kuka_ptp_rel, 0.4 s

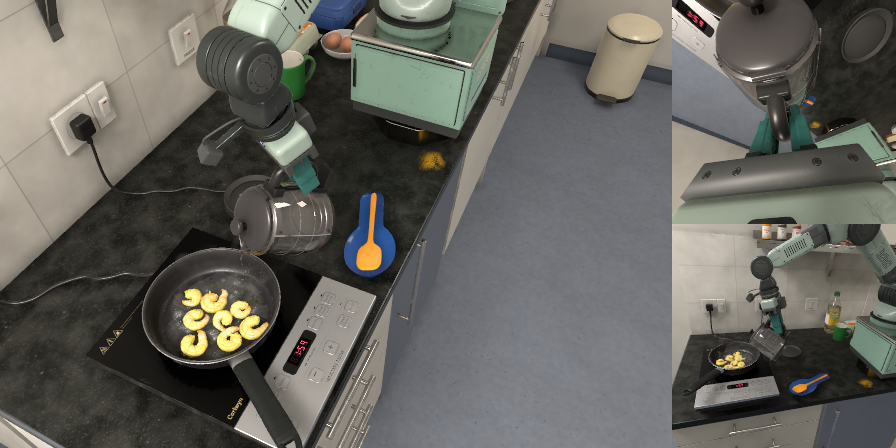R joints -10 47 -18 77 21 76 -164, 518 -5 1164, -27 15 -95, -49 -87 0, 20. Camera 1011 296 1713, -59 -30 -75, -44 90 -1

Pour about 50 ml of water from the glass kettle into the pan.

PTP_REL {A1 0.43, A2 0.72, A3 0.23, A4 -1.38, A5 0.06, A6 1.45, A7 0.12}
GRIP(0.2)
